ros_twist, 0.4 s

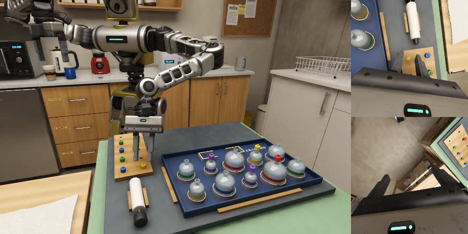R 393 -90 1130, 0 0 -100, 0 100 0, 110. L 529 343 876, 48 14 -86, 27 -96 0, 31. Base. Camera 956 593 1207, -87 -30 -38, -33 94 0

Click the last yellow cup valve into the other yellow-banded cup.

right_twist: {linear: {x: 0.000, y: 0.000, z: 0.000}, angular: {x: 0.00, y: 0.00, z: 0.00}}
right_gripper: {position: 0.110}
left_twist: {linear: {x: 0.000, y: -0.003, z: -0.038}, angular: {x: 0.00, y: 0.00, z: 0.00}}
left_gripper: {position: 0.031}
cmd_vel: {linear: {x: 0.000, y: 0.000}, angular: {z: 0.000}}
